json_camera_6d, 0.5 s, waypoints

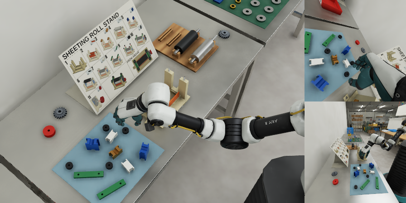R -84 79 1293, 1 47 88, -100 -7 5, 37, tips 15 21 125, 21 73 126, 4 73 125, -13 73 122, -28 75 109. Base. Camera 1233, 0 -57 -82
{"arm": {"position": [-0.084, 0.079, 1.293], "rotation": [-0.086, 0.878, -0.472, -0.996, -0.069, 0.052], "gripper": 0.037, "thumb": [0.015, 0.021, 0.125], "index": [0.021, 0.073, 0.126], "middle": [0.004, 0.073, 0.125], "ring": [-0.013, 0.073, 0.122], "little": [-0.028, 0.075, 0.109]}, "base": [0.000, 0.000, 0.000]}

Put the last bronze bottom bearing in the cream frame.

{"arm": {"position": [-0.138, 0.145, 1.285], "rotation": [-0.632, 0.700, -0.333, -0.771, -0.522, 0.366], "gripper": 0.037, "thumb": [0.015, 0.021, 0.125], "index": [0.021, 0.073, 0.126], "middle": [0.004, 0.073, 0.125], "ring": [-0.013, 0.073, 0.122], "little": [-0.027, 0.075, 0.109]}, "base": [0.000, 0.000, 0.000]}
